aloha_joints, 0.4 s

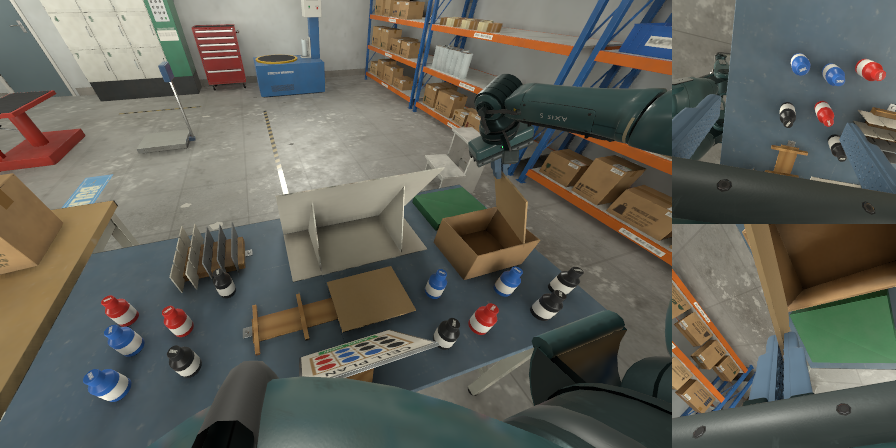R joints 112 62 -121 76 -108 88 26, 500 -568 263, 1 -51 -86, 23 84 -49, 3. L joints 145 81 -127 124 -74 99 -48, 329 348 323, 1 0 -100, 100 0 1, 110. Torso joints 452. Base. Head -17 43. Camera 108 -25 586, 70 -22 -68, -30 -96 0
[2.526, 1.408, -2.217, 2.171, -1.292, 1.736, -0.835, 1.00, 1.961, 1.088, -2.109, 1.331, -1.882, 1.530, 0.460, 0.03, 0.452, 0.000, 0.000, 0.000, -0.300, 0.749]

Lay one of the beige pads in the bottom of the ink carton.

[2.526, 1.407, -2.217, 2.170, -1.291, 1.737, -0.835, 1.00, 1.877, 1.072, -2.171, 1.303, -1.877, 1.405, 0.518, 0.03, 0.452, 0.000, 0.000, 0.000, -0.299, 0.748]
